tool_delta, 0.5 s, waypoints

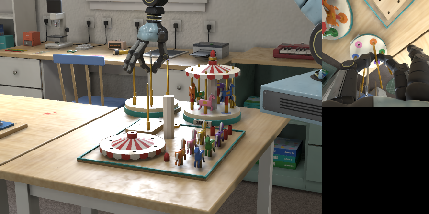R -43 374 1995, -7 100 -3, -94 -8 -32, 2, tips 0 -13 176, 30 95 176, 0 13 177, -30 95 176. Base. Camera 575, 0 26 97, 100 1 0

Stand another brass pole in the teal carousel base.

R500499509500500500501t500499500i500500500m500501500r500500500 B500500500
